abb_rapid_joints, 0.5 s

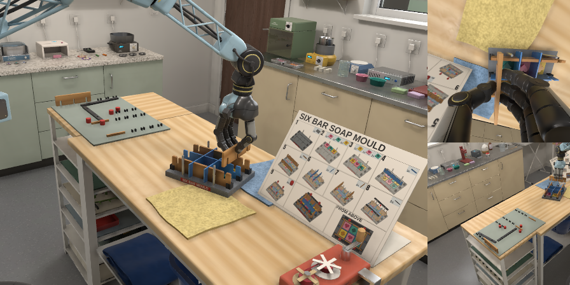R joints 60 57 18 70 -16 58 -132, 601 -623 151, 0 6 -100, -2 100 6, 3, tips 0 -15 176, 30 11 178, 0 11 178, -30 10 178. Torso joints 627. Camera -442 -1201 681, 77 49 -40, 55 -83 5
MoveAbsJ [59.7,57.0,18.3,70.0,-15.6,57.8,-131.5], vmax, fine, tool0;
g_MoveTo 2.8;
Set_thumb [0.0,-14.8,175.9];
Set_index [30.3,11.5,178.2];
Set_middle [0.0,11.4,177.8];
Set_ring [-30.3,10.5,178.0];
Set_torso [626.8];

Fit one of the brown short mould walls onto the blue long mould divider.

MoveAbsJ [59.2,58.3,17.9,70.6,-16.4,56.2,-131.7], vmax, fine, tool0;
g_MoveTo 0.0;
Set_thumb [0.0,-0.1,169.7];
Set_index [30.3,1.5,174.3];
Set_middle [0.0,4.2,175.1];
Set_ring [-30.3,-0.1,173.3];
